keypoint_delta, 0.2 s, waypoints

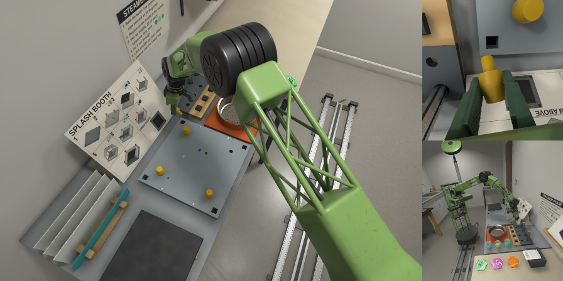R -149 861 699, -12 99 -6, -20 -8 -98, 29. Base. Camera 938, 1 84 54, 100 -2 0

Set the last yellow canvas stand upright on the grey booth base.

R542500518452489467469492521 B500500500
